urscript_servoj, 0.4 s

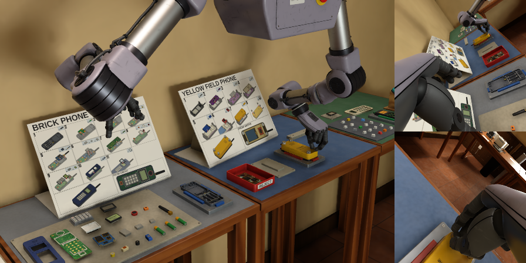R joints -12 14 82 3 -106 162, 187 -432 56, 0 -1 -100, -96 -29 0, 6, tips 14 33 124, 21 55 126, 5 54 125, -12 43 56, -28 40 51. L joints -18 53 125 90 -68 -58, 319 281 289, 0 -17 -98, -18 97 -17, 96, tips 15 12 123, 26 -105 124, 5 -106 125, -16 -106 122, -40 -102 103. Torso joints 731. Base. Camera -832 924 767, 73 -58 -36, -63 -78 -3
servoj([-0.2090, 0.2457, 1.4302, 0.0449, -1.8419, 2.8188]) # right
rq_move(238) # right
set_thumb([0.014, 0.033, 0.124]) # right
set_index([0.021, 0.055, 0.126]) # right
set_middle([0.005, 0.054, 0.125]) # right
set_ring([-0.012, 0.043, 0.056]) # right
set_little([-0.028, 0.040, 0.051]) # right
servoj([-0.3102, 0.9311, 2.1803, 1.5648, -1.1896, -1.0160]) # left
rq_move(0) # left
set_thumb([0.015, 0.012, 0.123]) # left
set_index([0.026, -0.105, 0.124]) # left
set_middle([0.005, -0.106, 0.125]) # left
set_ring([-0.016, -0.106, 0.122]) # left
set_little([-0.040, -0.102, 0.103]) # left
set_torso([0.731])
set_base([0.000, 0.000, 0.0000])

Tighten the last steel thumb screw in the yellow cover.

servoj([-0.3267, 0.1601, 1.4995, -0.3286, -1.6128, 2.3431]) # right
rq_move(230) # right
set_thumb([0.015, 0.031, 0.124]) # right
set_index([0.021, 0.057, 0.126]) # right
set_middle([0.005, 0.055, 0.124]) # right
set_little([-0.027, 0.040, 0.051]) # right
servoj([-0.3087, 0.9285, 2.1802, 1.5634, -1.1917, -1.0154]) # left
